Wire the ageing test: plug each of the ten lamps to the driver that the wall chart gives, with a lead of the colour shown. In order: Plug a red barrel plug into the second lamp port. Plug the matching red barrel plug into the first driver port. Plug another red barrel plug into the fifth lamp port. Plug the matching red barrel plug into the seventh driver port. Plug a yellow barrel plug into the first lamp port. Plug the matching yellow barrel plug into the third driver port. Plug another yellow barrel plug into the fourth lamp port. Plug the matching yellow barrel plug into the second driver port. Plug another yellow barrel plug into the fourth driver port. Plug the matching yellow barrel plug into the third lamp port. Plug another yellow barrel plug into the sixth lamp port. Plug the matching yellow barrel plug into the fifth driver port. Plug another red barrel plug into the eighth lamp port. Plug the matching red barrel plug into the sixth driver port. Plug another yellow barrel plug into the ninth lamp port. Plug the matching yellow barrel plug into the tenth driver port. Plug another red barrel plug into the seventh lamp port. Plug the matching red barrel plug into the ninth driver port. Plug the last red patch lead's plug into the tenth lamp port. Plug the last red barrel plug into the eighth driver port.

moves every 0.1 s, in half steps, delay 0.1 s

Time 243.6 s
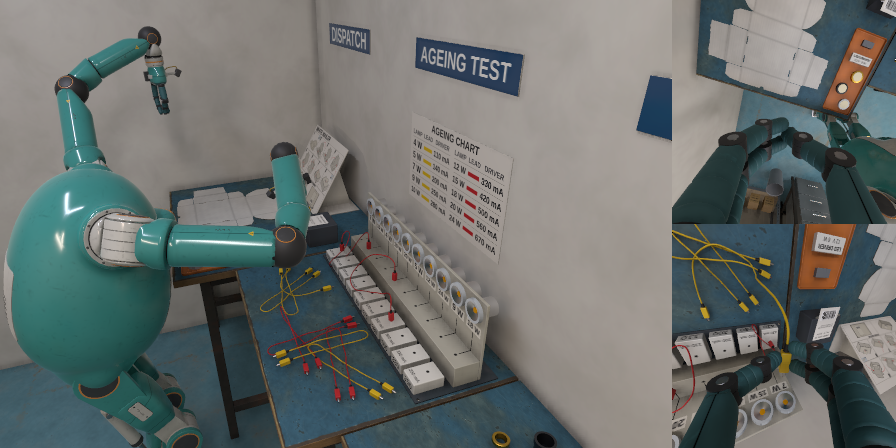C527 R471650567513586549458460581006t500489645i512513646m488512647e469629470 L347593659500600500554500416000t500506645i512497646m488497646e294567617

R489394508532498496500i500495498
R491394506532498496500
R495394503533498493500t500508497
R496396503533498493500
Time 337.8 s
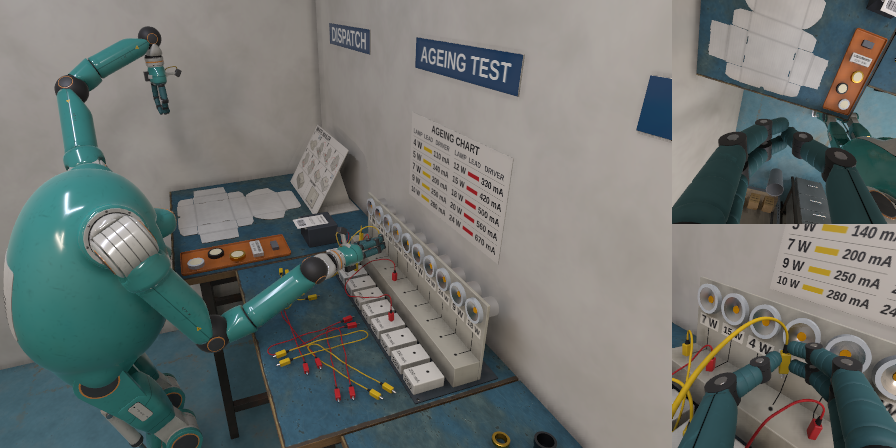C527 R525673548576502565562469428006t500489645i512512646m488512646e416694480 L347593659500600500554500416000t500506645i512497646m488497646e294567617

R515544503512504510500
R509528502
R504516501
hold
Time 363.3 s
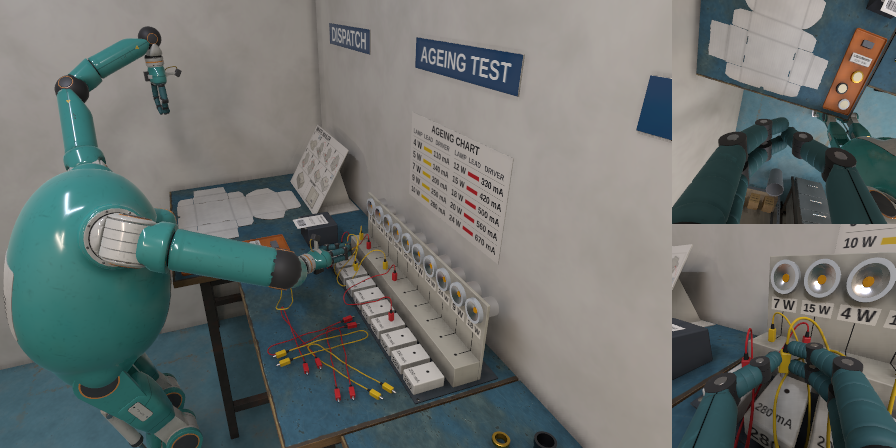C527 R501691574572506569569484429006t500489644i512512646m488512647e465644472 L347593659500600500554500416000t500506645i512497646m488497646e294568617

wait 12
R502502498
R503506495502502502500
R505510495
R503512495502502502500
R501510496
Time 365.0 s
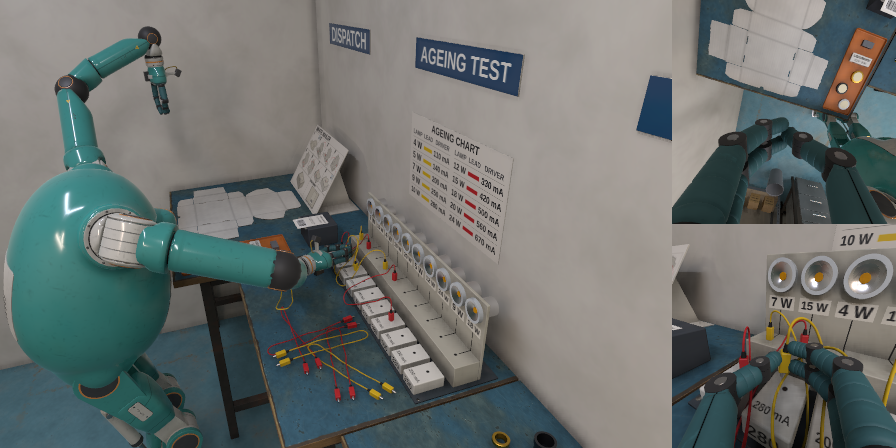C527 R501691573573505568568485428006t500489644i512512646m488512647e465645472 L347593659500600500554500416000t500506645i512497646m488497646e294568617

R502506498
R500502500
hold
hold
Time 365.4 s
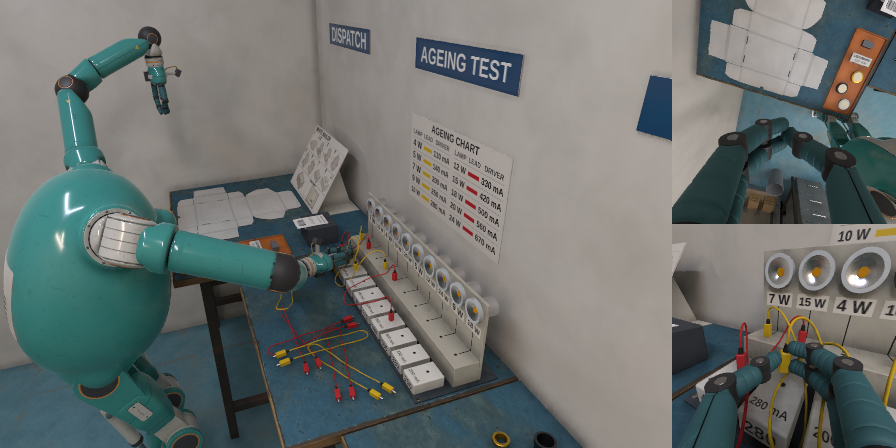C527 R502693572573505568568486428006t500489644i512512646m488512647e464646472 L347593659500600500554500416000t500506645i512497646m488497646e294568617

R500500500
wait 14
R500500500498498498500
R502502500495498495500
R502506498495498493500
R500510498495500495500
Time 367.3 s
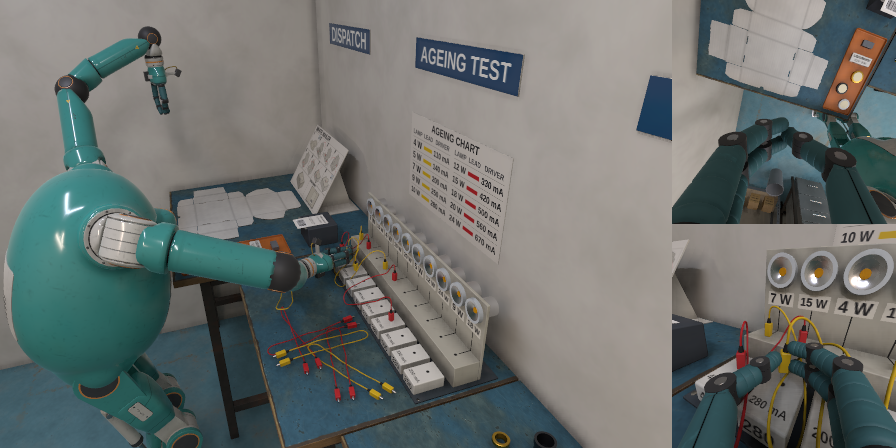C527 R502693572573505568568483429006t500489644i512512646m488512647e464646472 L347593659500600500554500416000t500506645i512497646m488497646e294568617

R500512498497500496500
R500514500
R500512500
R500508500
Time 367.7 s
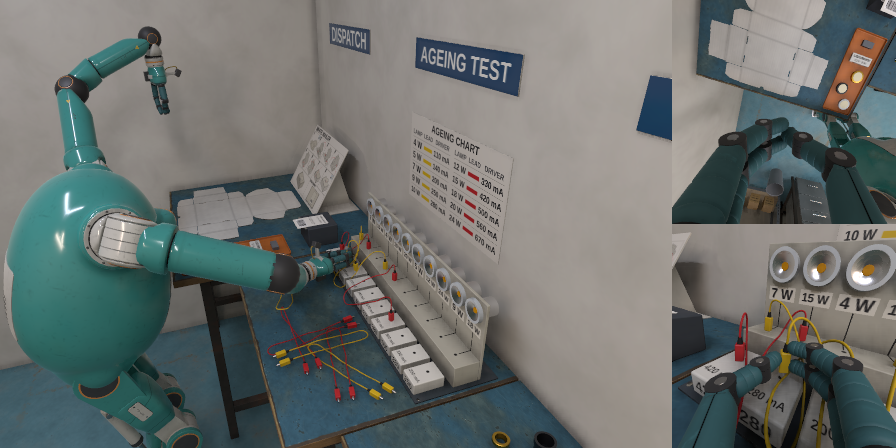C527 R502696572573504569568480429006t500489644i512512646m488512647e464647472 L347593659500600500554500416000t500506645i512497646m488497646e294568617

hold
hold
hold
R500502500
hold
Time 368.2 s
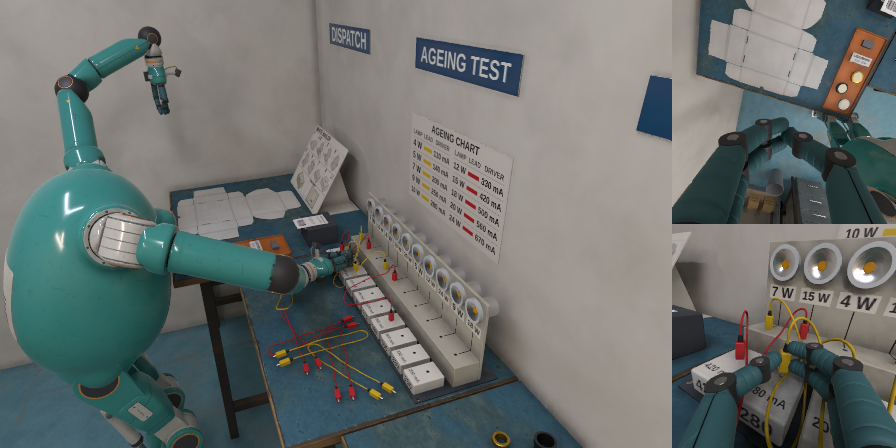C527 R502697572573504569568480429006t500489644i512512646m488512647e464648473 L347593659500600500554500416000t500506645i512497646m488497646e294567617

hold
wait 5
R500502500t500511495i500492497m500489495
R500504500t500512495
R498508500
